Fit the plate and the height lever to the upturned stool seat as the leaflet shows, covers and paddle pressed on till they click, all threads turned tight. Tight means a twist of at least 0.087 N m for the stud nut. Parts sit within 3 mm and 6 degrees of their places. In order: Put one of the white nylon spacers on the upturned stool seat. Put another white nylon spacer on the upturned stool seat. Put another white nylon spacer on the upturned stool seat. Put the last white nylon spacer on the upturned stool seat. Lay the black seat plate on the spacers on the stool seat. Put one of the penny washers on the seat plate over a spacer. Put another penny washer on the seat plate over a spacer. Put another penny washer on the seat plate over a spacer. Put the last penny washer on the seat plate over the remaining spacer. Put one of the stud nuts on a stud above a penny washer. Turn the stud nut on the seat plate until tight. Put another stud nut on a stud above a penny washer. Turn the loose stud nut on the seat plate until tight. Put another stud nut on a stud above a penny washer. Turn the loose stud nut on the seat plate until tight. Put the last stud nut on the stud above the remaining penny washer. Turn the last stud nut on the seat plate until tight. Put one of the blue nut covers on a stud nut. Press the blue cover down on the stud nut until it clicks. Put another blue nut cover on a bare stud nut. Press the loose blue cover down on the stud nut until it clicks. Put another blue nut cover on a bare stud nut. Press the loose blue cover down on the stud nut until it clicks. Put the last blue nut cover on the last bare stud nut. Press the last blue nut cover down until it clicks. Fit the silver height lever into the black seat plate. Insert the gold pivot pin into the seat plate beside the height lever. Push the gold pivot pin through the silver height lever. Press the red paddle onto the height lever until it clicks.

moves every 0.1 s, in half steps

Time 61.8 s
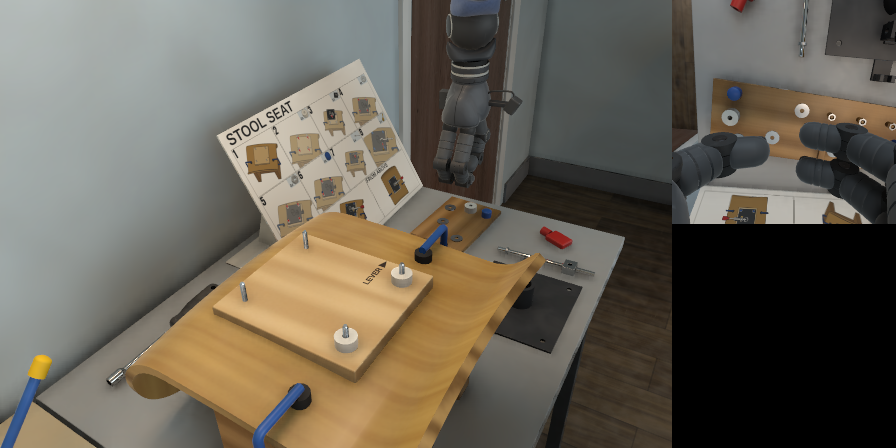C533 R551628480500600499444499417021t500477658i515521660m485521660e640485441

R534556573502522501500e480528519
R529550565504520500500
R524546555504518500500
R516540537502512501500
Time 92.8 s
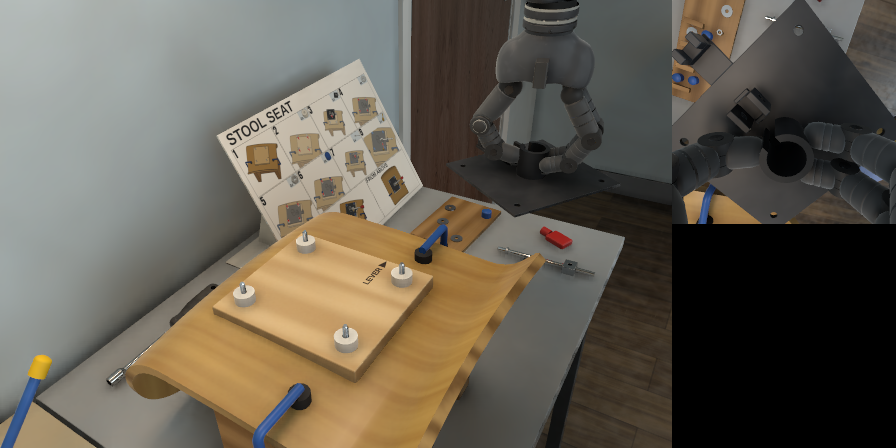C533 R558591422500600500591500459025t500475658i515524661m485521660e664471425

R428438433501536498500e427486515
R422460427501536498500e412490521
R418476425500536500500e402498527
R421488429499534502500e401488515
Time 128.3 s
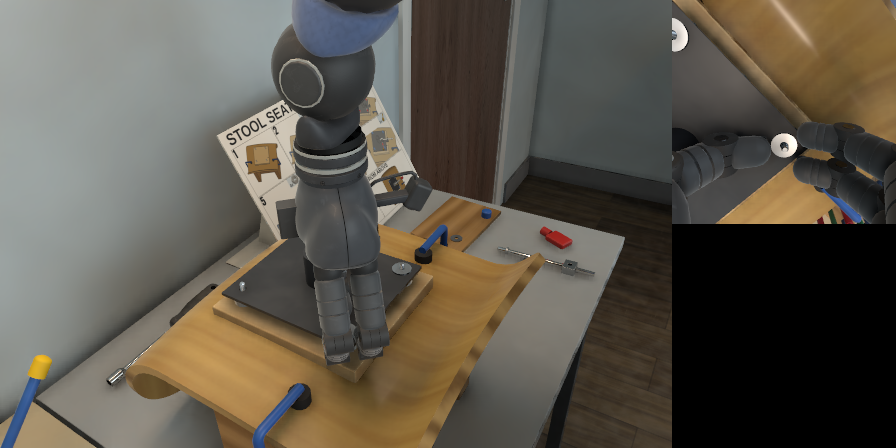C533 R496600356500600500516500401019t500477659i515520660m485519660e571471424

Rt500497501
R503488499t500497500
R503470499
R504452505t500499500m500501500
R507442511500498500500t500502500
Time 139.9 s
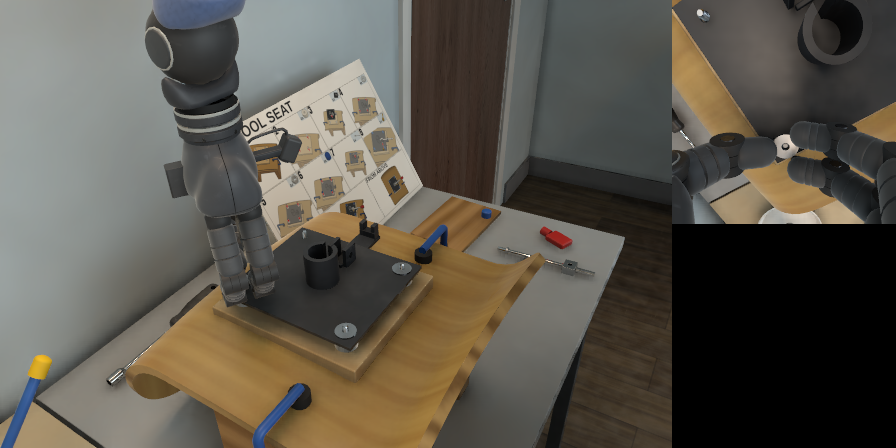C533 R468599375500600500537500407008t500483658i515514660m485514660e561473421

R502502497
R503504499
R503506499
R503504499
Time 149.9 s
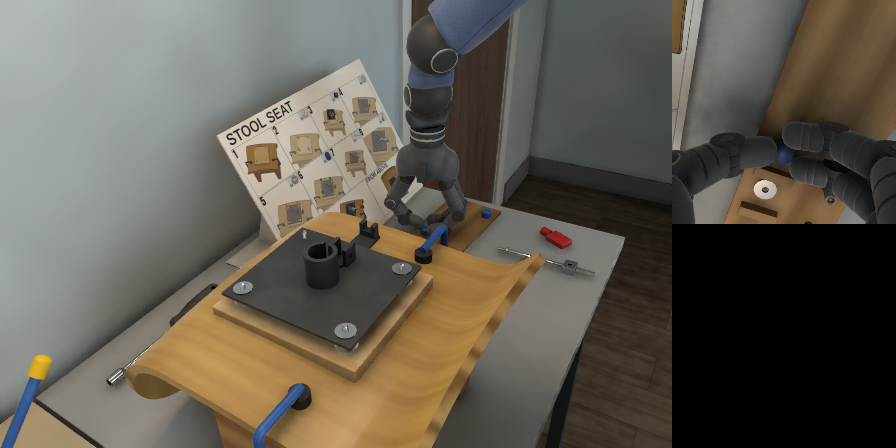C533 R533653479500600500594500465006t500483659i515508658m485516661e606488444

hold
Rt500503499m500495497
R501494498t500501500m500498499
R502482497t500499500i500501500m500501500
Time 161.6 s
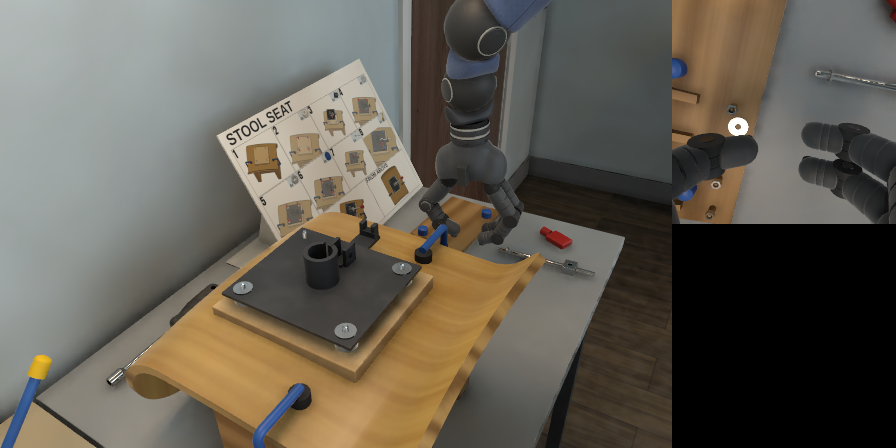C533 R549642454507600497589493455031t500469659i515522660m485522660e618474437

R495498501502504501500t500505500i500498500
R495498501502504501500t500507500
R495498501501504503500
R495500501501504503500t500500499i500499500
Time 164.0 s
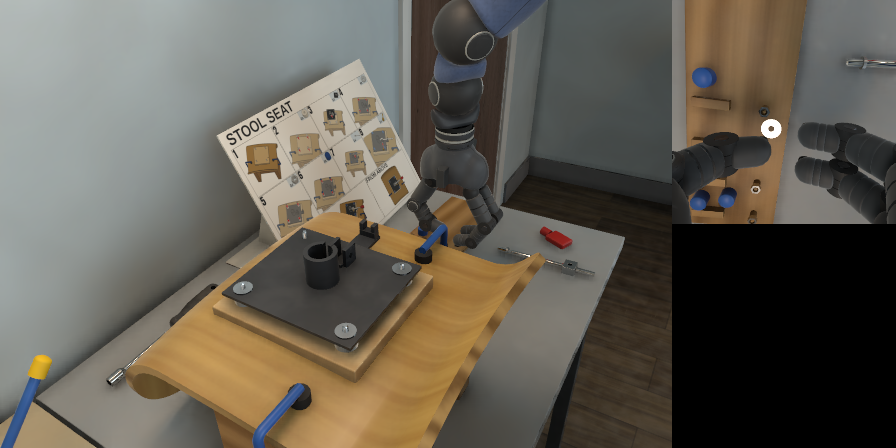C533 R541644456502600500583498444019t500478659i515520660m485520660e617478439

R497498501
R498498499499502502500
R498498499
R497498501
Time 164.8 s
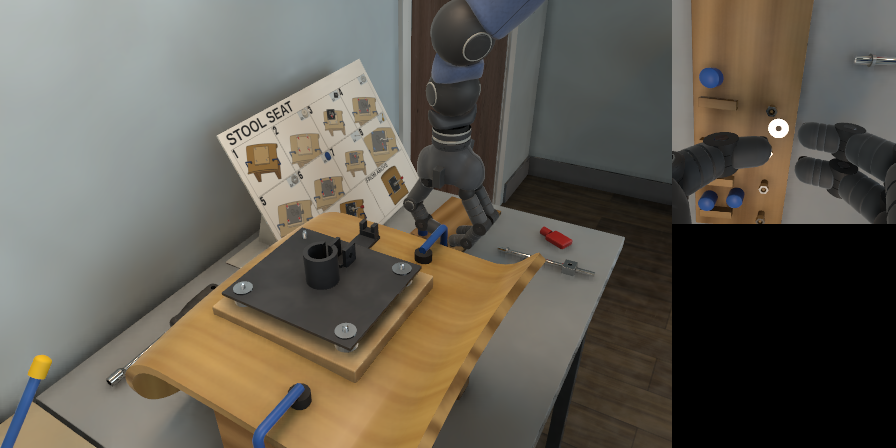C533 R539645457500600500582500442019t500478659i515520660m485520660e617479440

R497498501
R497498501
R497498501
hold
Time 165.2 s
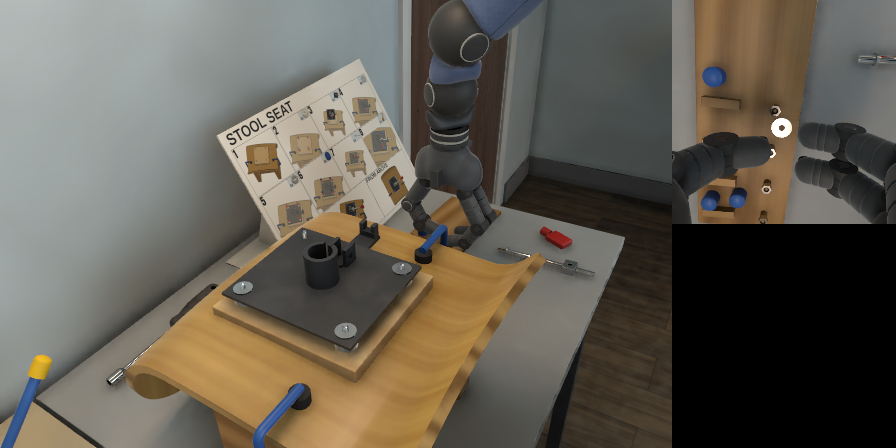C533 R538645458500600500582500442019t500478659i515520660m485520660e616480440

hold
hold
R499514497
R498530499
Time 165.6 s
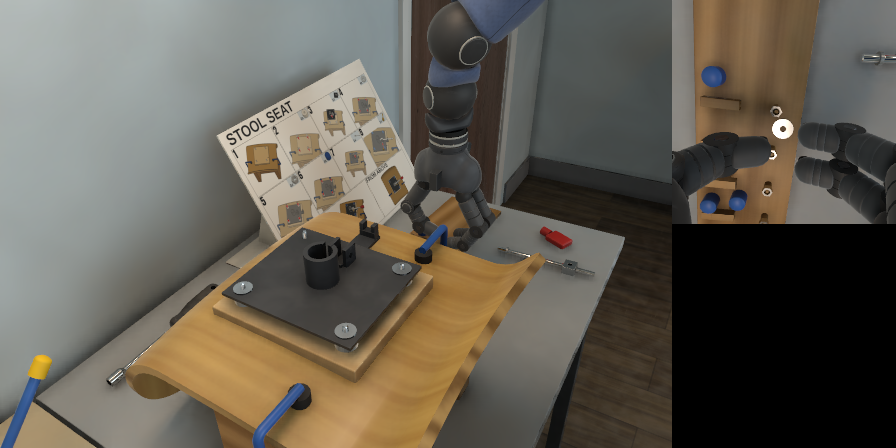C533 R538647457500600500582500442019t500478659i515520660m485520660e615481440

R498538499500502500500
R500536500
R500528496
R501518498
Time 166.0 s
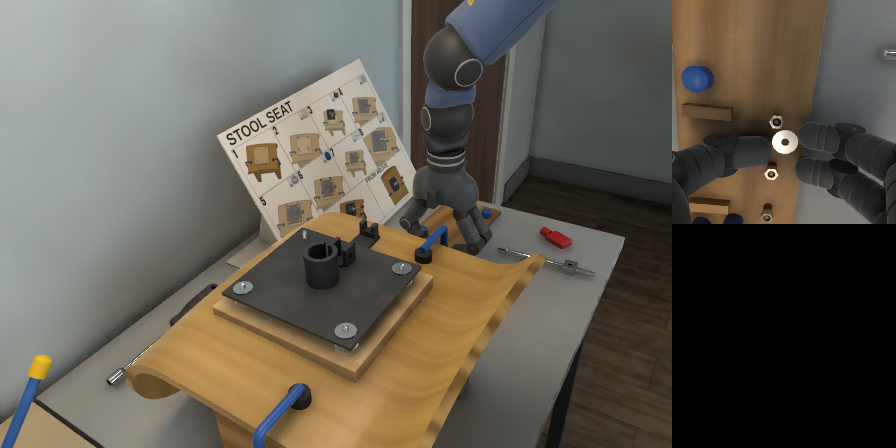C533 R538655458500600500581500442019t500478659i515520660m485520660e612486443

R501508498
hold
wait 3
Rt500504500i500496500m500496500
Rt500505500i500495500m500495500
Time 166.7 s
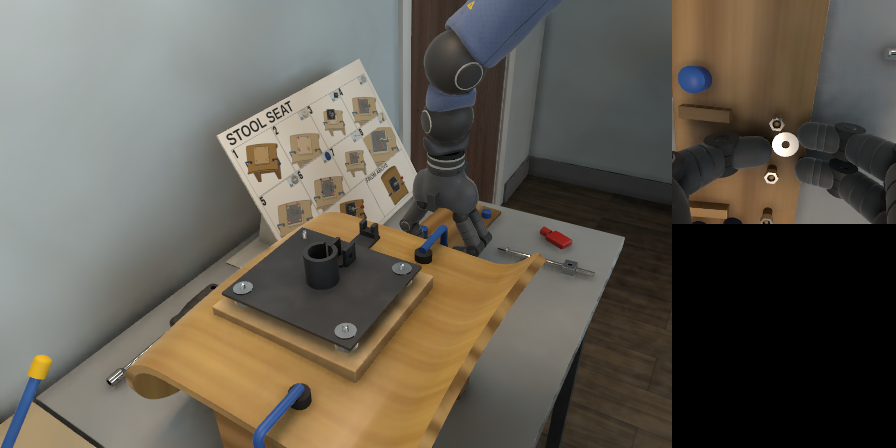C533 R538655458500600500581500442017t500479658i515519660m485519660e611487444

hold
Rt500503500i500495500m500495500
Rt500503500i500495500m500495500
Rt500499500i500501500m500501500
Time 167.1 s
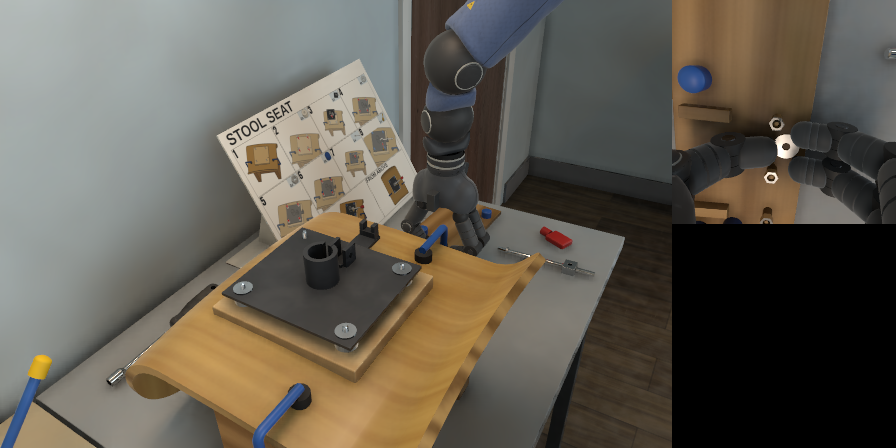C533 R538655458500600500581500442008t500483659i515514660m485514660e611486444

Rt500501499i500500499m500499499
Rt500502498i500498498m500498498
R501496498
R501484498t500503499i500497499m500497499e506502501
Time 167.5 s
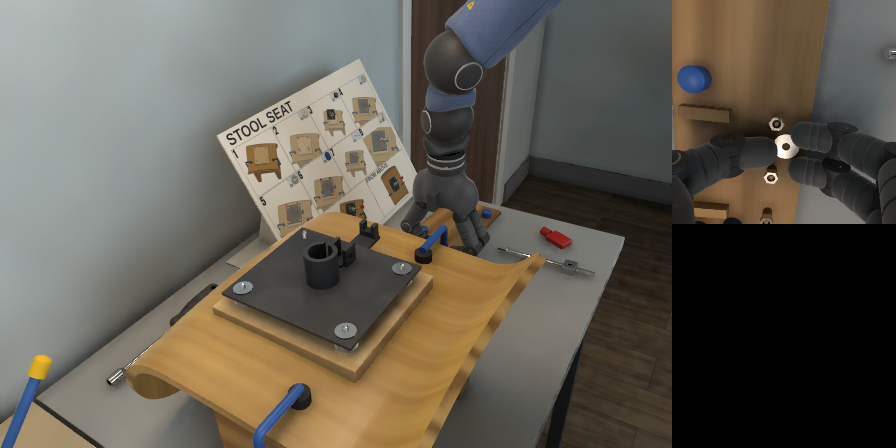C533 R538655458500600500581500442009t500483658i515514660m485514660e611487444

R499468495e510496499
R492452486500496500500
R484442479500492500500
R477432468500490500500
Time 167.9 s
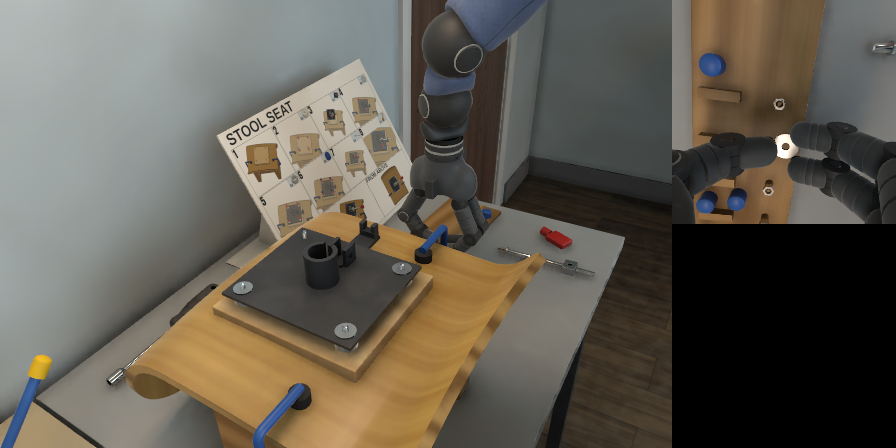C533 R536647455500600500583500444008t500483659i515514660m485514660e614482441

R468422459500488500500
R464416454500486500500
R461414452498484499500
R461414452498484499500
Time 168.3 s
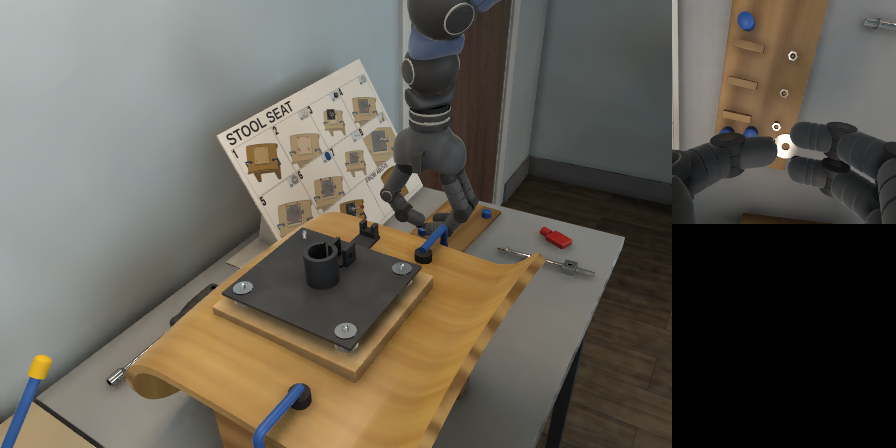C533 R529632447500600501587500451008t500483659i515514660m485514660e615474436

R460414449500486500500
R458416448500486500500
R457416446498486499500
R455422442497484501500
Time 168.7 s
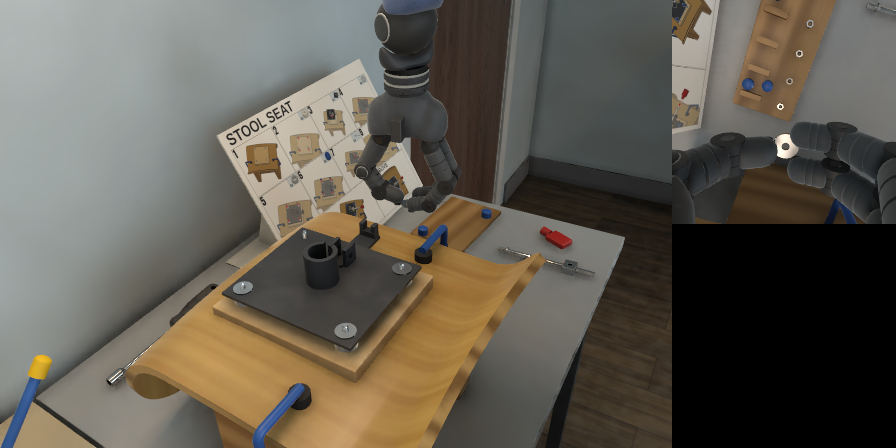C533 R519611435500600501593500463008t500483659i515514660m485514660e613466430

R452428440499484502500
R447434432500486500500
R444444429498486499500
R440458424498484499500
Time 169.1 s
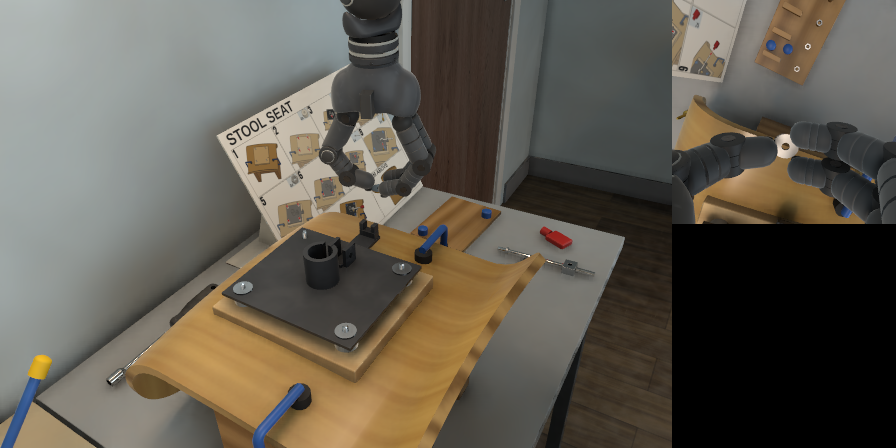C533 R507598421500600501596500473008t500483659i515514660m485514660e607460426

R436470422499484502500
R436484419499486502500
R438494423497486501500
R445500431498488499500
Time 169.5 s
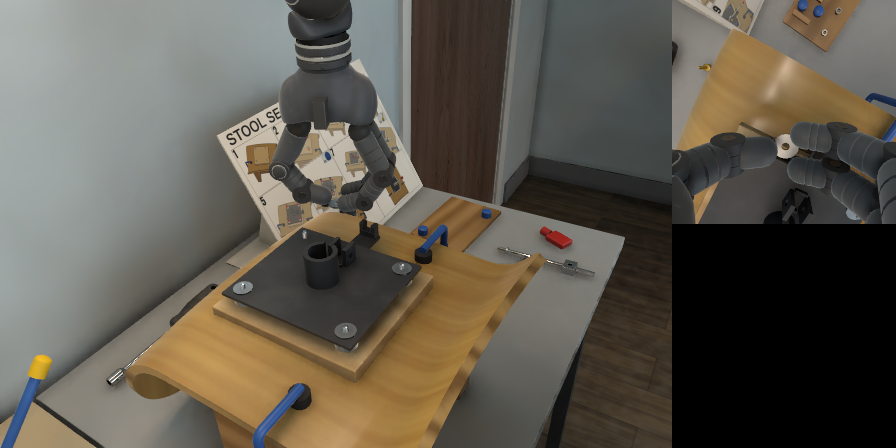C533 R493594404500600500599500484008t500483659i515514660m485514660e592460422

R455502442499490502500
R469508457499492502500
R483514474
R494512487
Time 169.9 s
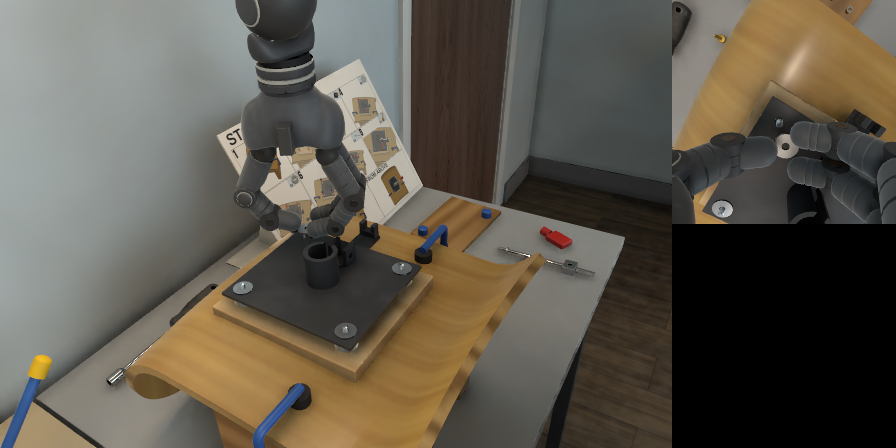C533 R485596395501600500599499490008t500483659i515514660m485514660e582461420

hold
hold
R502504508
R501506519
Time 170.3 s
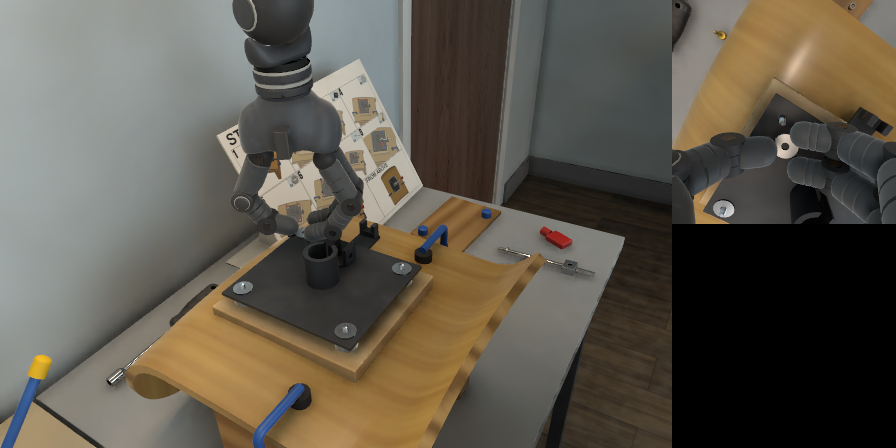C533 R484597395501600500600499490008t500483659i515514660m485514660e581462421

R501508522e500508504
R502506517
R502500508
R502500501t500504497
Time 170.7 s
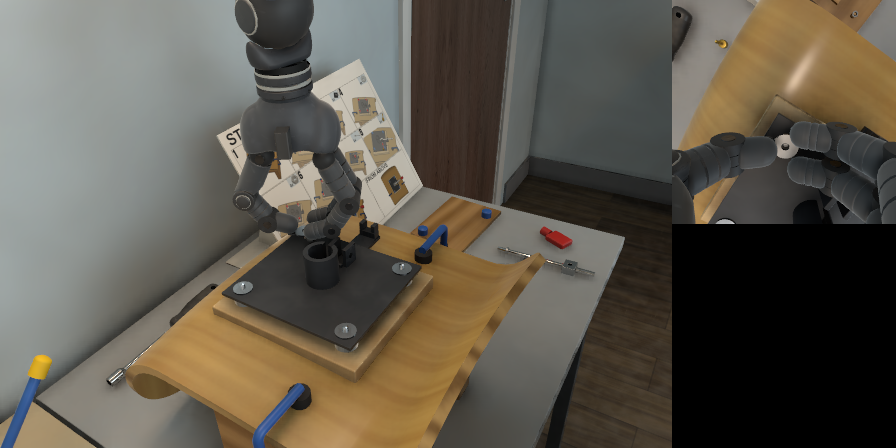C533 R484599399500600500599500490008t500483659i515514660m485514660e582462421

R504502498
R504504498
R503504499
R503504499
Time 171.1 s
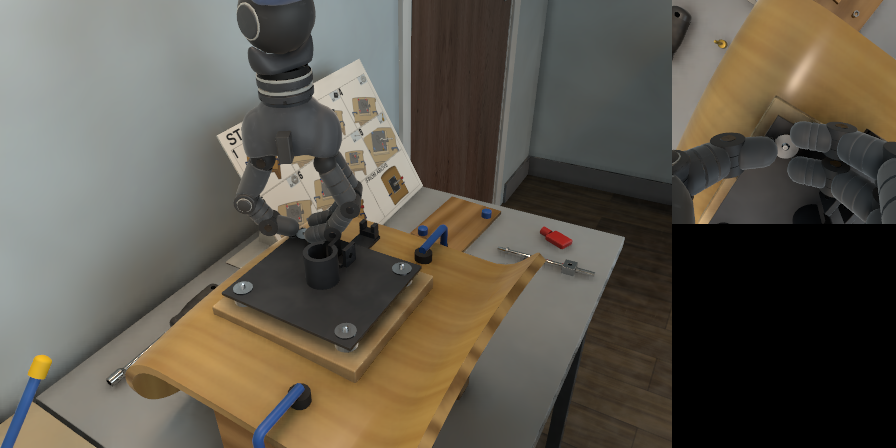C533 R484600399500600500599500490008t500483658i515514660m485514660e581463422

R501504498
R501504498
hold
hold
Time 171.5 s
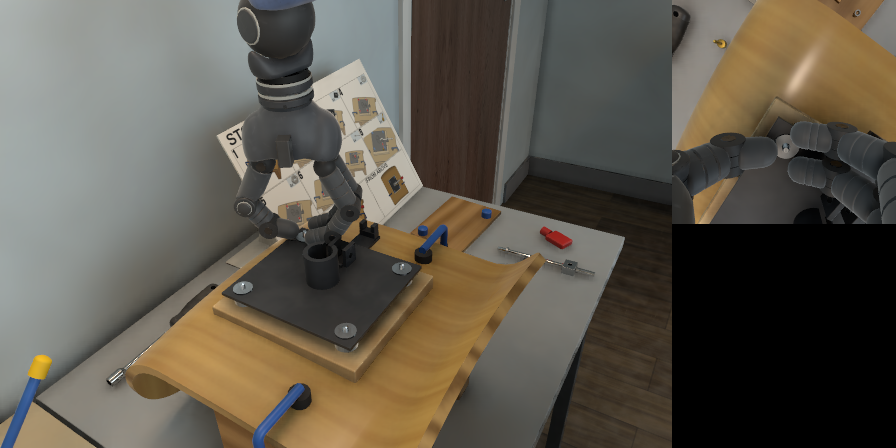C533 R484601399500600500599500490008t500483658i515514660m485514660e581463422

hold
Rt500502499i500499500m500499500
Rt500500501i500499500m500499500
R504498498t500498500i500502500m500502500
Rt500497500i500503500m500503500
hold
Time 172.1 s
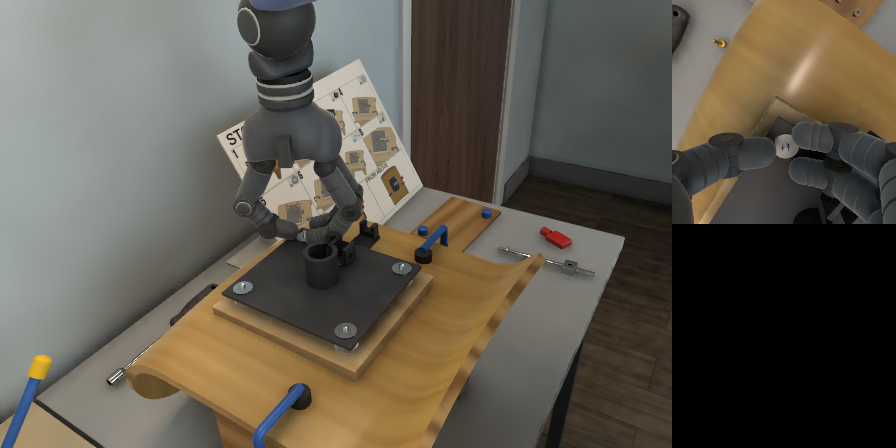C533 R484601399500600500599500490012t500481658i515516660m485516659e581464422

R503498499
R504488500t500498500i500502500
R507472504m500502500
R518466517i500501500m500501500
R535470536t500500501
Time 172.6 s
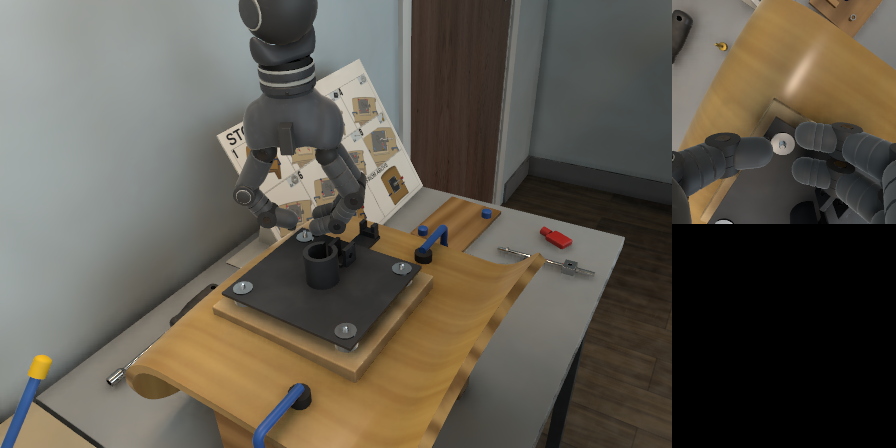C533 R485597401500600500599500490015t500480658i515518660m485518660e584461421

R550480557
R564490574
R570498579500498500500t500501500
R572504583e564496509
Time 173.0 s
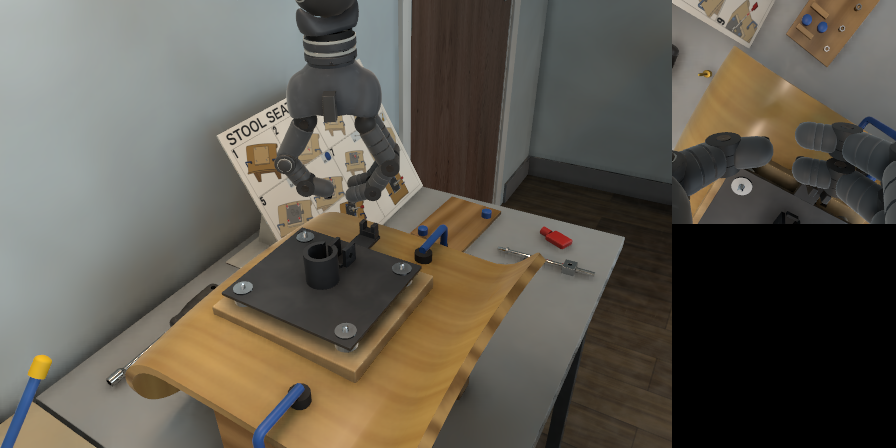C533 R498595415500600499600500491015t500480659i515518660m485518660e599460424

R572514580e555498509
R570528579e548506514
R567540576e538514517
R566550575e531520518
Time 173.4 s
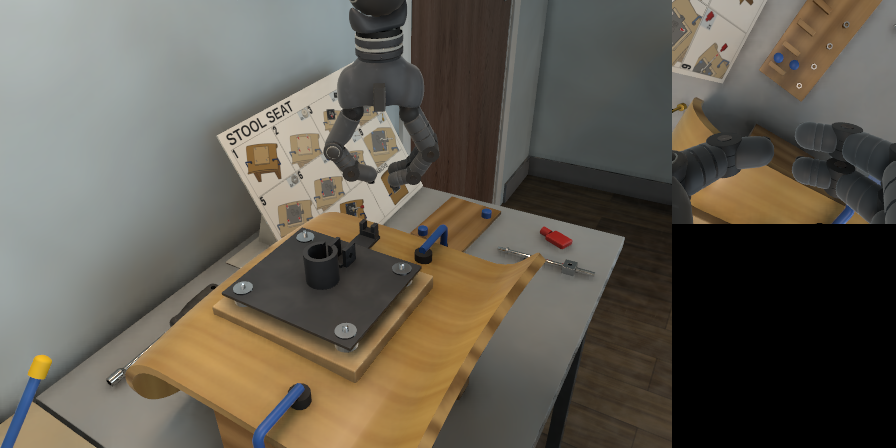C533 R512601433500600499600500491015t500481658i515518660m485518660e611461426

R561558570502500501500e523524520
R557564565
R556568560
R554574559
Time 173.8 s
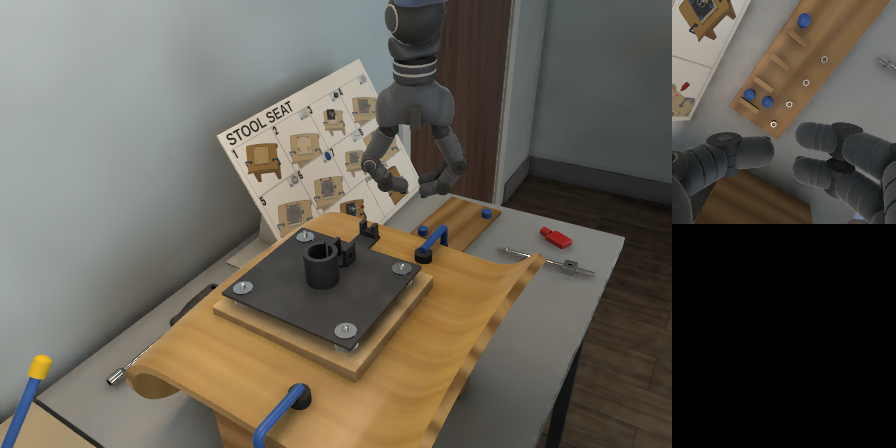C533 R525616447499600499600501491015t500481658i515518660m485518660e617466430

R552576558502498501500
R549574556
R546568552
R541562544
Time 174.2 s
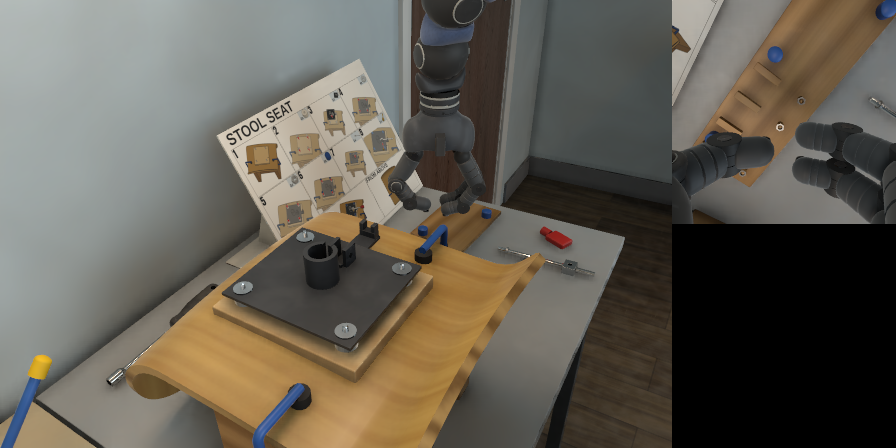C533 R535633460499600499600501492015t500481658i515518660m485518660e618473435

R530552531
R518542517
R508530507
hold
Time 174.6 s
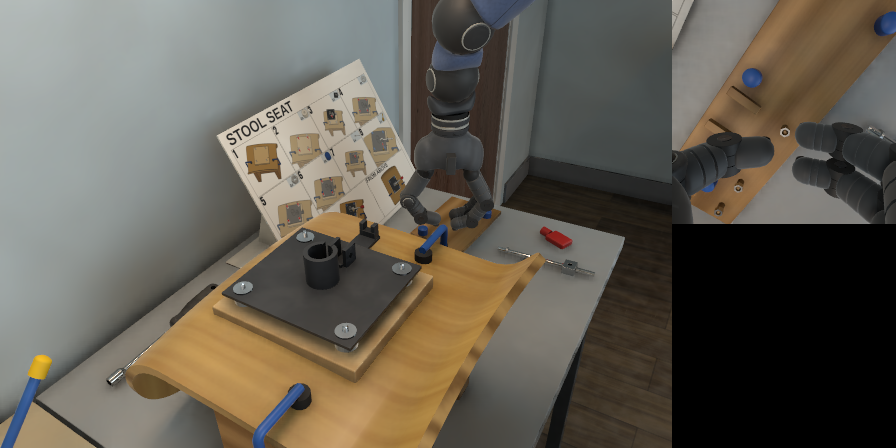C533 R539642465499600499600501492015t500481658i515518660m485518660e616478439

R503498499
hold
hold
R501498498
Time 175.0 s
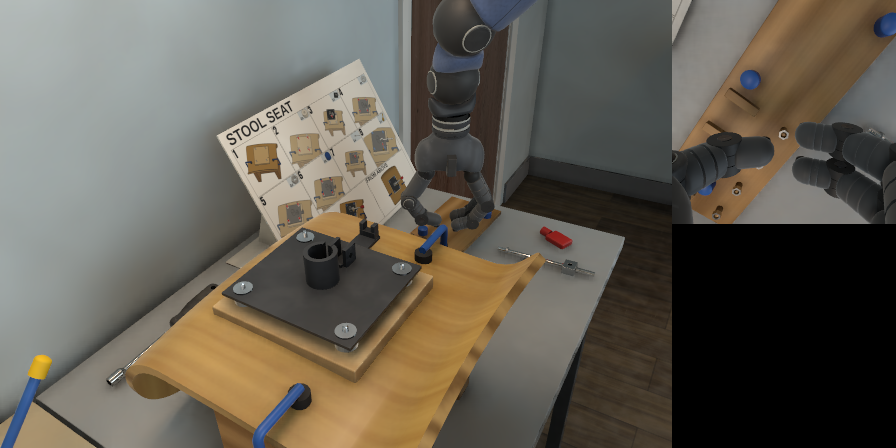C533 R540643465499600500600501492015t500481658i515518660m485518660e616478439

hold
hold
R501512498501500498500
R501528498
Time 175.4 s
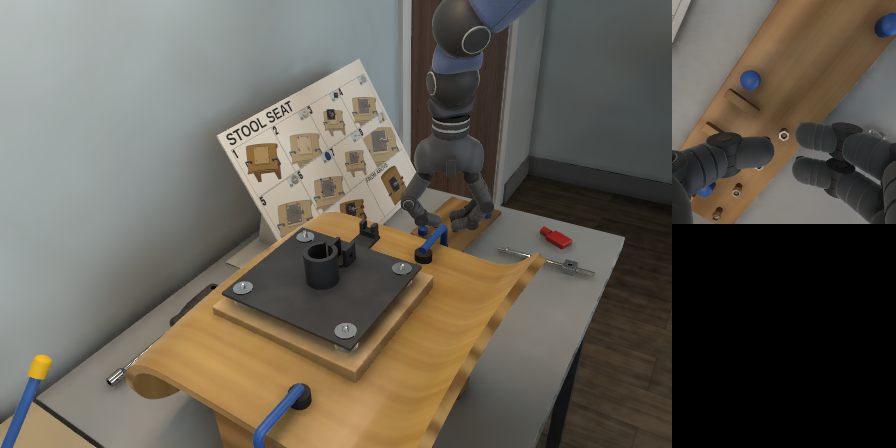C533 R540644465499600500600501492015t500481658i515518660m485518660e616478439

R500536500499498497500
R500534500
R501526498
R501516498
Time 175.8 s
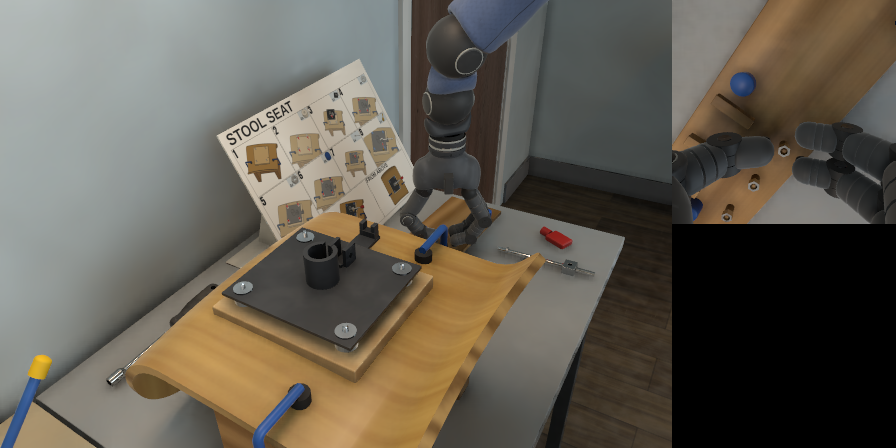C533 R540652465501600500600499493015t500481658i515518660m485518660e612483442

R501506498
hold
hold
Rt500504500i500496500m500496500
Rt500505500i500495500
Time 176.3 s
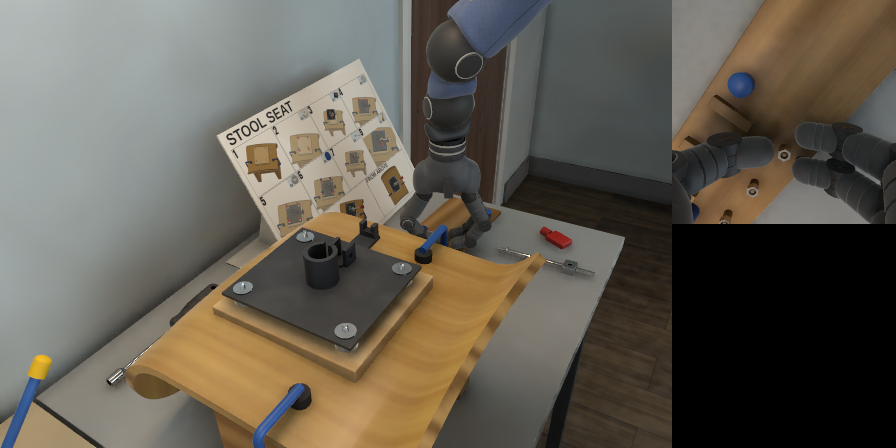C533 R540653465501600500600499493013t500482658i515517660m485517660e611484442

Rm500496500
Rt500504500i500495500m500496500
Rt500503500i500495500m500496500
Rt500504500i500495500m500496500
